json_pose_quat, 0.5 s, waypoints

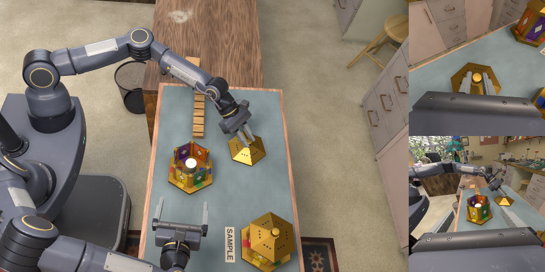R 553 -227 215, 8 96 -27, 100 -8 0, 110. L 771 74 67, 58 -51 -64, -66 -75 0, 24. Base. Camera 567 -553 1100, 4 53 -85, 100 2 6
{"right": {"position": [0.553, -0.227, 0.215], "rotation": [0.408, -0.586, -0.541, -0.444], "gripper": 0.110}, "left": {"position": [0.771, 0.074, 0.067], "rotation": [0.151, 0.847, -0.320, 0.397], "gripper": 0.024}, "base": [0.000, 0.000, 0.000]}

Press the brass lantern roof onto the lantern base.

{"left": {"position": [0.771, 0.074, 0.091], "rotation": [0.150, 0.847, -0.319, 0.397], "gripper": 0.000}}
